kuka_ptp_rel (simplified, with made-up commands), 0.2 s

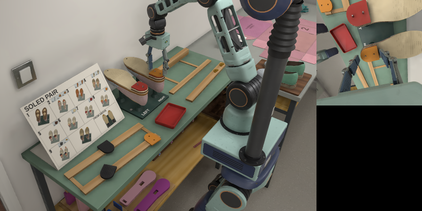R joints 6 26 -10 100 5 55 -108, 507 -115 182, -1 1 -100, 100 0 -1, 74. Torso joints 410. Base. Camera -278 934 1006, 47 -63 -62, -80 -60 0

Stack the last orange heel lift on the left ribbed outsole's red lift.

PTP_REL {A1 -0.80, A2 -2.40, A3 0.34, A4 0.90, A5 -0.69, A6 1.36, A7 0.20}
